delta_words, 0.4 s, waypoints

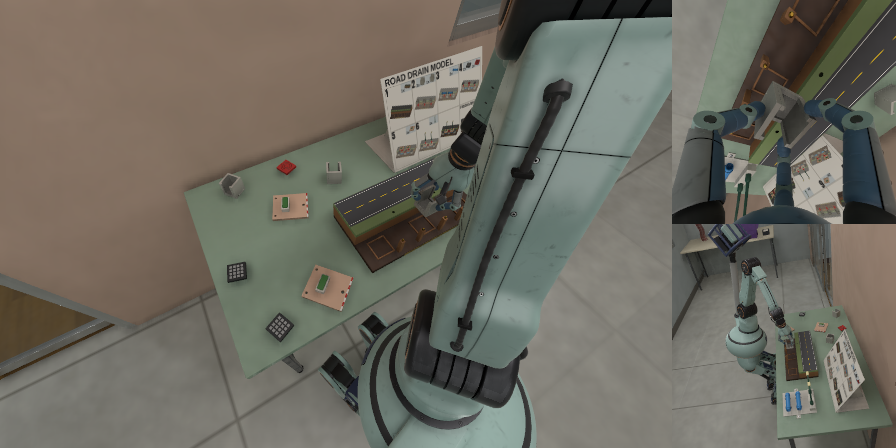R 246 544 441, -9 99 14, -52 -17 84, 52, tips 0 -32 146, 30 17 146, -30 17 146. Base. Camera 704, 0 84 55, 100 0 0

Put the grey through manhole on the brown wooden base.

R right 7 down 18 away 1 cw 2 close 15t500511497i484494495m516493495
